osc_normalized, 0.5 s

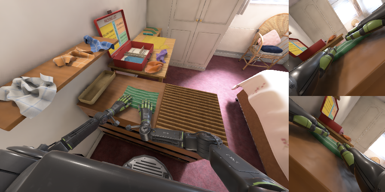R 462 101 658, 49 13 -86, 86 11 50, 29, tips 56 104 74, 27 143 96, 4 154 102, -18 145 98, -40 123 85. L 479 247 659, 46 -23 -86, -82 28 -51, 30, tips 55 -104 74, 27 -143 97, 4 -153 102, -17 -145 98, -40 -123 85. Base. Head 12 50. Camera 97 18 1314, 63 13 -77, 21 -98 0

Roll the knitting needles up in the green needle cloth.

[-0.098, 0.010, -0.037, 0.000, 0.000, 0.000, 0.39, 0.000, 0.000, 0.000, 0.000, 0.000, 0.000, 0.000, 0.000, 0.000, 0.000, 0.000, 0.000, 0.000, 0.000, 0.000, -0.095, 0.006, -0.041, 0.000, 0.000, 0.000, 0.38, 0.000, 0.000, 0.000, 0.000, 0.000, 0.000, 0.000, 0.000, 0.000, 0.000, 0.000, 0.000, 0.000, 0.000, 0.000, 0.000, 0.000, 0.000, 0.000, 0.000]
